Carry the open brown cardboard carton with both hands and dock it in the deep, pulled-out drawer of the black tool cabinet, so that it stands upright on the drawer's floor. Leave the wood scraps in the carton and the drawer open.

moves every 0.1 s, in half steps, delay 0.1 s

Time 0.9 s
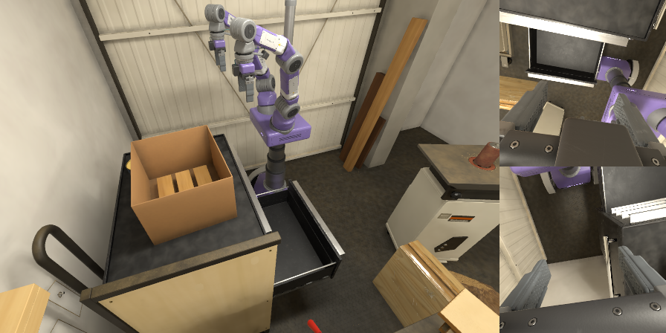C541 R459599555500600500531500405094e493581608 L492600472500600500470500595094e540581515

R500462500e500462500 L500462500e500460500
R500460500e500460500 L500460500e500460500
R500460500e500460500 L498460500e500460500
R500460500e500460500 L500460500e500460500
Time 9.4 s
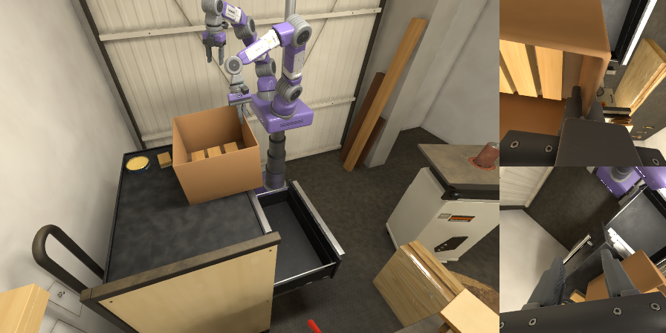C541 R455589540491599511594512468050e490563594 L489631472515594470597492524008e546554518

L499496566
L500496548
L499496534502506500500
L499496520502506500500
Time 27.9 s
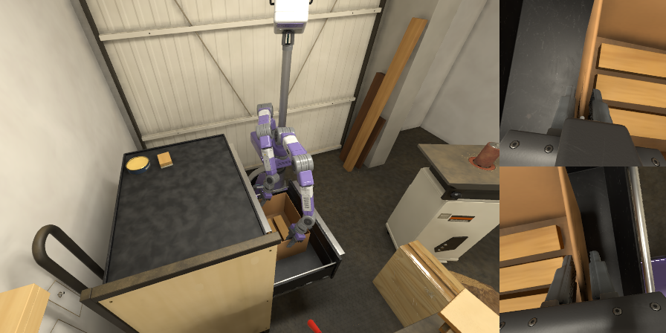C541 R506810501466593489469500595022e515696552 L544810426456589486469500595022e559693471

R500488500 L502488500
R500470500 L500470500
R500448502 L500448500
R500430502 L500430500
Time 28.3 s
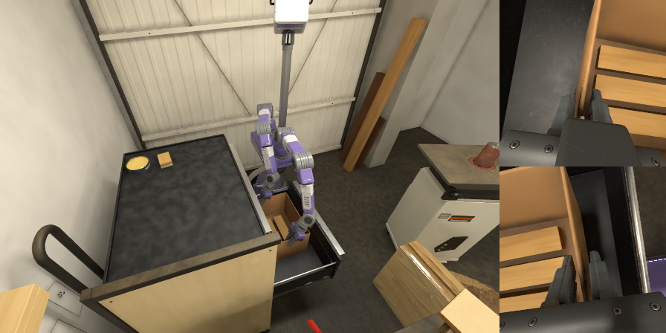C541 R506806501465593489469500595022e515693552 L544805426456589486469500595022e559690471

R500416500500500498538 L500418500500500500538
R500408500 L500410500
R500410500 L500410502
R500420500 L500418502
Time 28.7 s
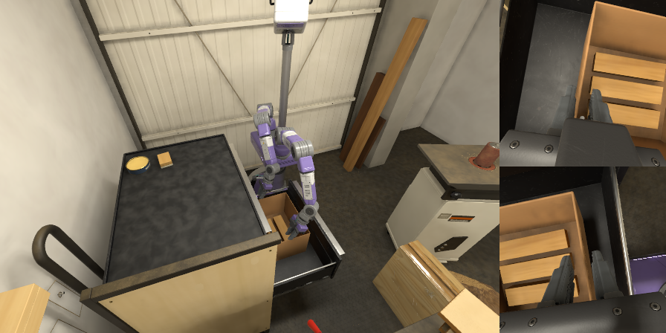C541 R506789501466593488469501595027e512679556 L544789425456589485469500595022e558675475

R500434500 L500434500
R500450500 L500450500
R500470500 L500470500e489482509
R500488500 L500488500
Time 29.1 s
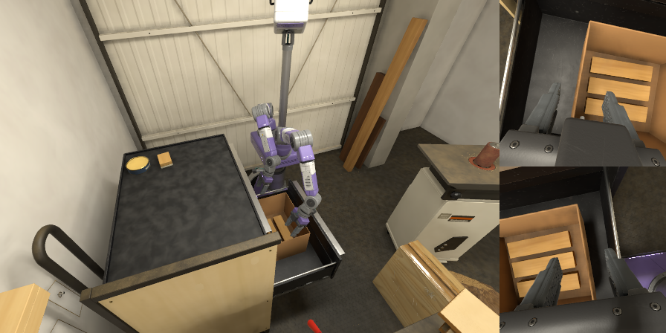C541 R506773501466593488469500595060e510668560 L544773426456589486469500595060e556664480

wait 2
R500500500
hold
L500502498
hold
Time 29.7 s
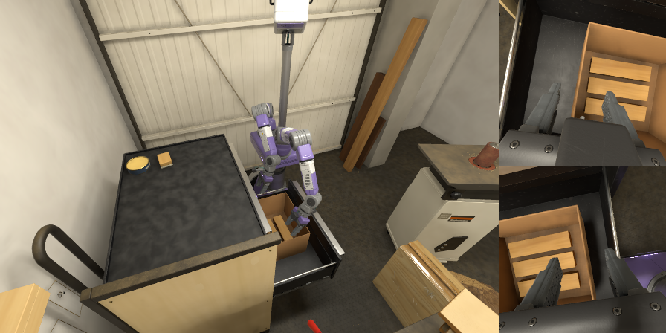C541 R506773501466593489469500595060e510667561 L544772426456589486469500595060e555663481

hold
L500500498
hold
hold
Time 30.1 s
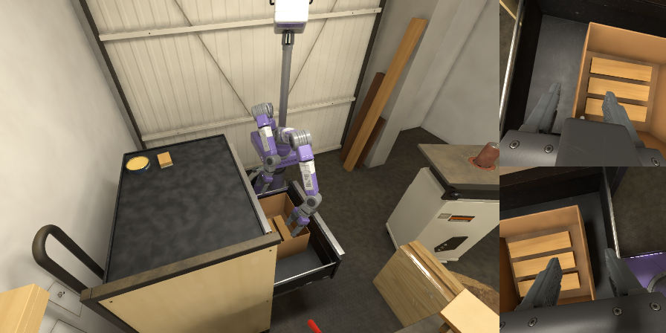C541 R506773501466593489469500595060e510667561 L544772425456589486469500595060e555663480

hold
hold
hold
hold
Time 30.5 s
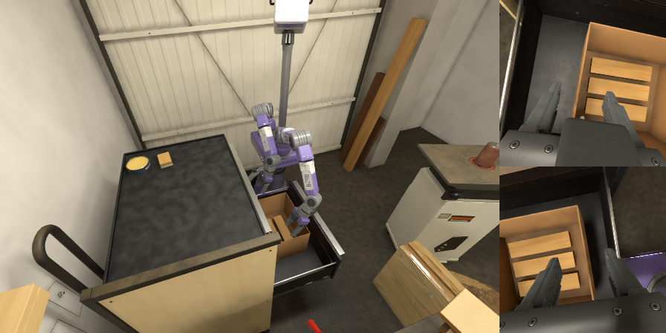C541 R506773501466593489469500595060e510667561 L544772425456589486469500595060e555663480

hold
hold
hold
hold
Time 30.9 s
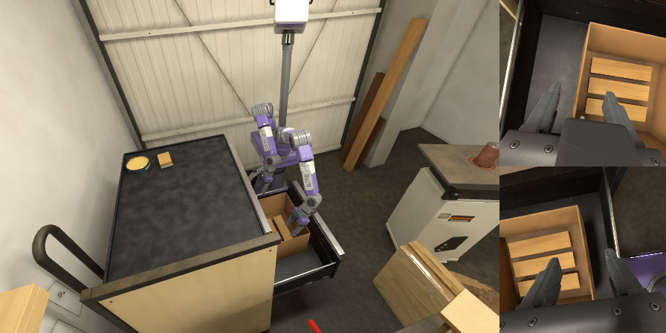C541 R506773501466593489469500595060e510667561 L544772425456589486469500595060e555663480

done
